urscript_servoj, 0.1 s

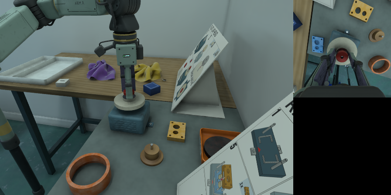R joints -99 109 77 119 -113 -92 -41, 554 232 931, 0 0 -100, 32 -95 0, 40. Torso joints 610. Base. Camera 709 -243 1185, -18 85 -50, 98 20 -1
servoj([-1.7203, 1.8965, 1.3446, 2.0703, -1.9651, -1.6034, -0.7192])
rq_move(171)
set_torso([0.610])
set_base([0.000, 0.000, 0.0000])

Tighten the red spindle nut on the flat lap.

servoj([-1.7212, 1.9014, 1.3446, 2.0694, -1.9681, -1.6004, -1.1852])
rq_move(172)
set_torso([0.609])
